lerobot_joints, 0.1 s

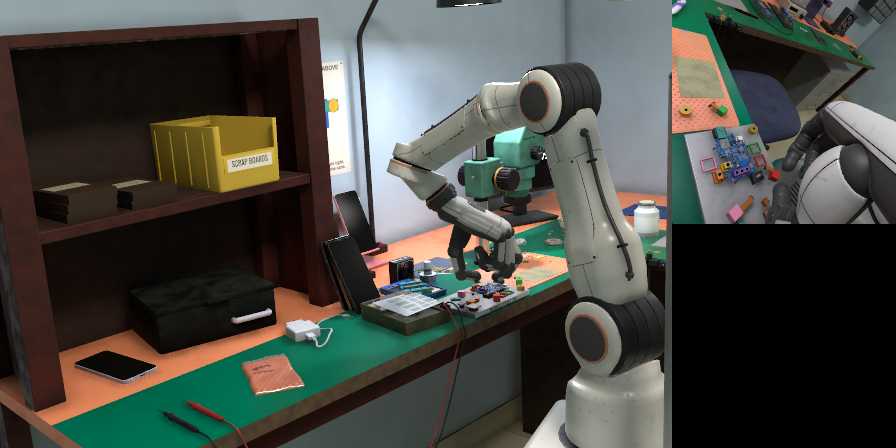R joints 29 12 103 -64 110 99, 383 -312 51, 0 -1 -100, -92 -39 1, 7, tips 24 46 155, 25 87 157, 9 61 105, -14 57 94, -30 55 84. Torso joints 269. Camera -201 1183 560, 52 -83 -22, -86 -51 -8
{"j1.pos": 28.5, "j2.pos": 11.7, "j3.pos": 103.1, "j4.pos": -64.0, "j5.pos": 110.0, "j6.pos": 99.5, "grip.pos": 5, "thumb_x.pos": 24.0, "thumb_y.pos": 46.1, "thumb_z.pos": 154.6, "index_x.pos": 24.9, "index_y.pos": 87.1, "index_z.pos": 157.0, "middle_x.pos": 8.9, "middle_y.pos": 61.5, "middle_z.pos": 105.1, "ring_x.pos": -13.9, "ring_y.pos": 57.2, "ring_z.pos": 93.5, "little_x.pos": -30.0, "little_y.pos": 55.3, "little_z.pos": 84.3, "t1.pos": 269.2}

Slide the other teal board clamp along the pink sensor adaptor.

{"j1.pos": 26.5, "j2.pos": 19.1, "j3.pos": 93.6, "j4.pos": -66.3, "j5.pos": 120.3, "j6.pos": 100.1, "grip.pos": 5, "thumb_x.pos": 24.0, "thumb_y.pos": 46.1, "thumb_z.pos": 154.6, "index_x.pos": 24.8, "index_y.pos": 86.5, "index_z.pos": 156.7, "middle_x.pos": 8.7, "middle_y.pos": 61.6, "middle_z.pos": 105.4, "ring_x.pos": -14.0, "ring_y.pos": 56.9, "ring_z.pos": 94.1, "little_x.pos": -29.5, "little_y.pos": 55.1, "little_z.pos": 84.4, "t1.pos": 269.2}
